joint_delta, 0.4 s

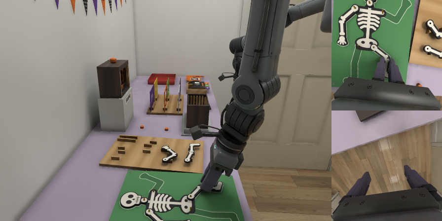R joints 71 4 -108 82 -67 -16 -47, 390 27 23, 0 1 -100, 57 -82 -1, 94. L joints -5 103 -82 111 14 -20 -56, 144 604 29, 28 20 -94, 59 -81 0, 15. Torso joints 575. Base. Camera -149 1039 441, 66 -65 -37, -70 -71 -1

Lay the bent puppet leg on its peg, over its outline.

L500497501497499499500515 B500500500
